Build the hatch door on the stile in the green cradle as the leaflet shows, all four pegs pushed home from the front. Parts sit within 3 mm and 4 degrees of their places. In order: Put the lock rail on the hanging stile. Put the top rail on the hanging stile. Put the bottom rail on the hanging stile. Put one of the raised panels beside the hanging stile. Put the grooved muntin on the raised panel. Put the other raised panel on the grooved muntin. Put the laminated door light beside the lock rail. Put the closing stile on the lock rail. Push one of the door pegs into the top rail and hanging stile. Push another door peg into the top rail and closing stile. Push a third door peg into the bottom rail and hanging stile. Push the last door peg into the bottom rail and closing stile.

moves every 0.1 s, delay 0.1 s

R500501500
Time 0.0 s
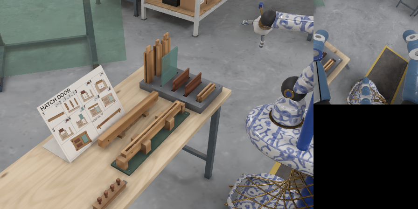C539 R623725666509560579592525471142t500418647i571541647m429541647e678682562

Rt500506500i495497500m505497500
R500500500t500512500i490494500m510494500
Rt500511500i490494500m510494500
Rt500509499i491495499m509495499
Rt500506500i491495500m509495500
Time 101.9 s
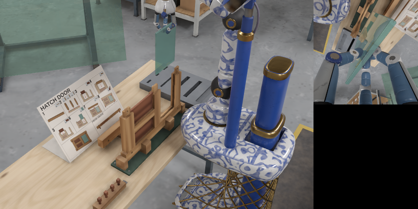C539 R506703620499600501418499557003t500486646i506504644m494504644e581673586

R499498490
hold
R501499498499500500500
hold
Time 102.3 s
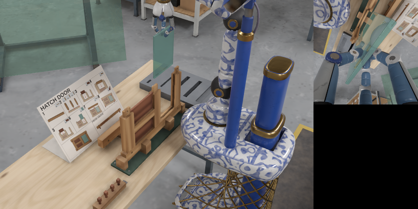C539 R505703616499600500418499557003t500486646i506504644m493504644e581673586

R503499499
R507501495500499500500
R511503491
R510507491
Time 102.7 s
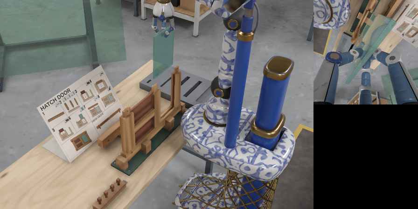C539 R506704615499600500418500557003t500486646i506504644m494504644e583673584

R507511494
R503514497
R503514498
R502514499
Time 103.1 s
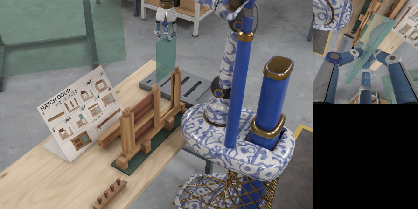C539 R508710613500600500418500557003t500486646i506504644m493504644e586674583

R502513499
R502510499
R502507499500499500500
R502505499
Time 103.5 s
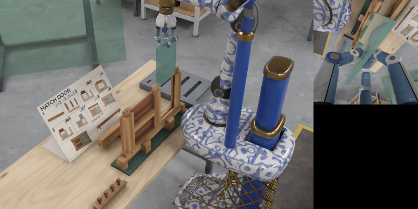C539 R508716613500600500418500557003t500486646i506504644m493504644e587674582

R502505499
Rt500532477
hold
hold
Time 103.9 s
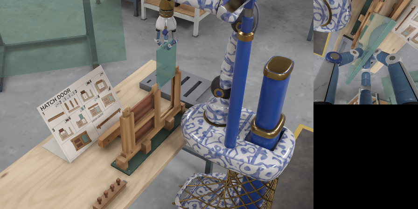C539 R508718613500600500417500556003t500486646i506504644m493504644e588674582

hold
hold
R502498499
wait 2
R502507499
R502518499
R501531499
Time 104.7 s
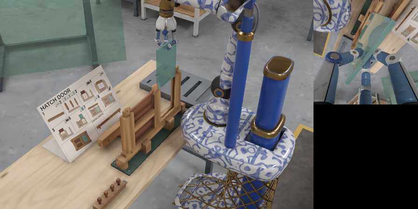C539 R508720613500600500417500556003t500486646i506505644m493504644e589674581

R501540499t500532476i490478487m512478486
R502544499
R502545499
R502545499501501500500
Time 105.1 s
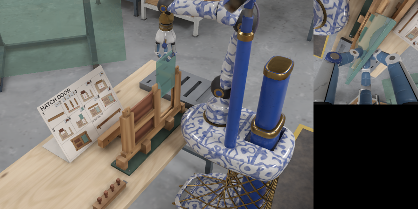C539 R508738613500600500417500556003t500486646i506505644m494504644e589674581

R501545499
R501543499500500500500
R502538499
R502528499
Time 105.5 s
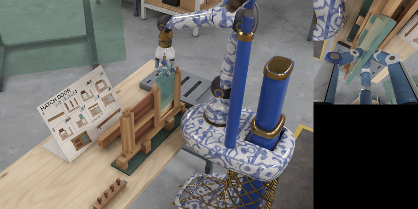C539 R508758613501600500417501556003t500486646i506504644m494504644e586674583

R502518499
R501511499
R501508499
R502504499
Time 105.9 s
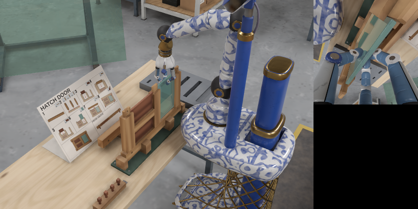C539 R508766613501600500417501556003t500486646i506504644m494504644e584673584

hold
hold
R502500499t500518490i493490494m508490494
Rt500501500i499500500m501500500
Rt500499500i501500500m499500500
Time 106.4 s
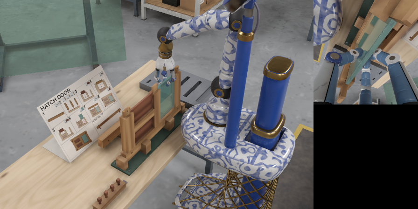C539 R508767613500600500417500556004t500486646i506505644m494505644e584673584

R501500499t500499500i502500500m498500500
R501500499t500499499i502500499m498500499
Rt500498499i503501500m497501500
Rt500493499i511505501m490505501
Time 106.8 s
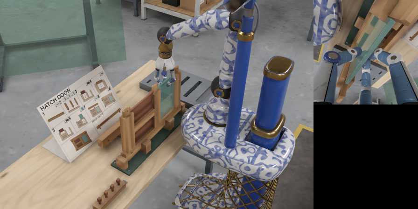C539 R508767613501600500418500557010t500482646i508506644m491506644e584673584

Rt500492500i511505502m490505502
Rt500496501
Rt500500501m496502501
Rt500502500
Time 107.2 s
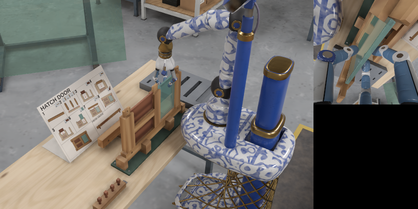C539 R508767613501600500417500557028t500476647i518511646m482511646e584673584

hold
hold
R502491499t500497500i503502500m497502500
R502481499t500497500
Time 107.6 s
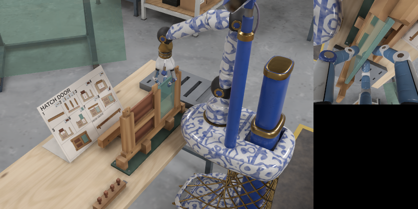C539 R508766613501600500417501556029t500477646i519511646m481512646e584674584

R501468499
R499459499501500501500
R490457500502500505500
R477461502503500510500
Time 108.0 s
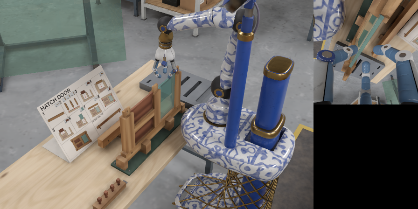C539 R506750613497600502417497556034t500474646i522513646m479513646e589674581

R464474504503500513500
R454487505504500515500t500497500i503502500m497501500
R450496506503500510500t500491500i508504500m492504500
R449500506501500503500t500486500i513507500m487507500
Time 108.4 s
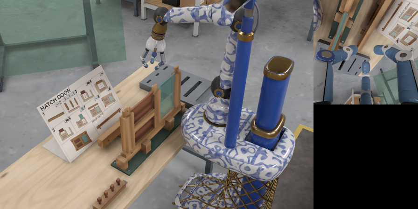C539 R488742616480598506420480556041t500471647i524514646m476514646e582673585

R448508506498500494500t500488500m489506500
R450516505496500488500
R460531504496500488500
R473544503497500491500
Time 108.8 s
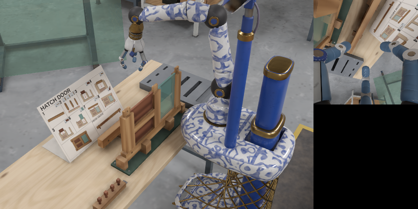C539 R467749618495600501418495557064t500459647i535520646m465520646e556676597

R485550501499500495500
R492553500499500497500
R497555500
R499555500
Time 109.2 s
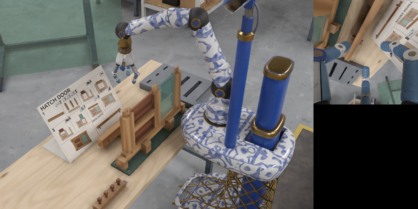C539 R462771619501600499418501557065t500459647i535520646m465520646e543681602

R501554499
R501553498
R501550499
R502545500
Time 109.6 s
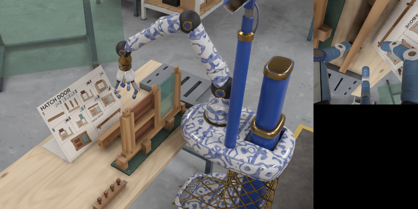C539 R462793619501600499418501557065t500459647i535520646m465520646e535686605

R502533499
R502520499
R502509499
hold
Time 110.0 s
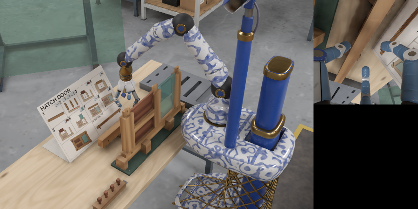C539 R462803619501600499418501557065t500459647i535520646m465520646e531689607

hold
R501500499
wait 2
R502510499
R502521499
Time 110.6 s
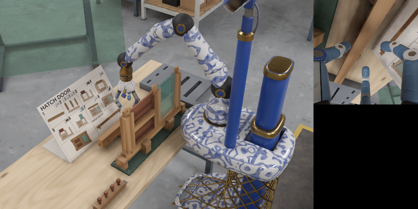C539 R462804619500600499418501557065t500459647i535520646m465520646e530690607

R502531498
R502536498
R501532499
R501523499t500503500i498499500m502499500
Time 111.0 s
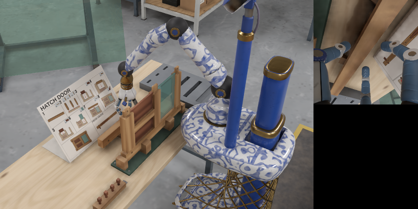C539 R463818618501600499418501557065t500459647i535520646m465520646e523695609

R501512499t500508500i493496500m504498500
Ri494496500m506496500
R501501499i495497500m509495500
R502501499t500505500i496498500m505497500
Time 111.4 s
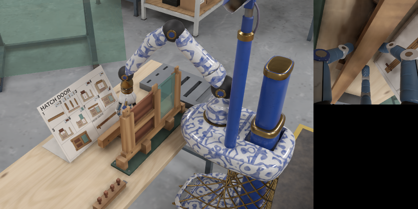C539 R463821618501600499418501557051t500467647i529517646m471517646e522697609

Rt500505500i496498500m504498500
R501501500t500505500m504498500
R501502500t500499500i497498500
Ri497498500m504498500
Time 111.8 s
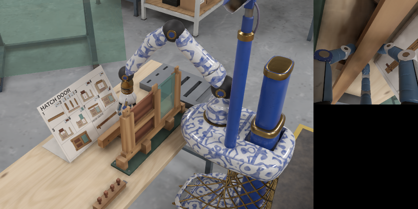C539 R463821618500600499418501557043t500469647i526515646m475515646e521697609

R501502499i497498500m499500500
R501502499i496498500
Rt500501500i499499500m500499500
Rt500512496i488492494m514491494
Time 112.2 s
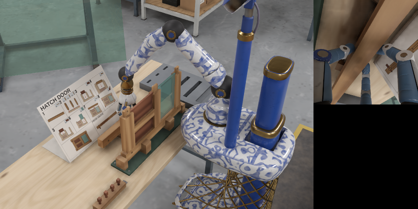C539 R462822618500600499418501557042t500468647i523514646m475514647e521697609

Rt500523491i476485486m527484486
Rt500530486i469481478m533480478
R502499499t500530485i478482483m522482483
R502491499t500533483i489482490m511482490
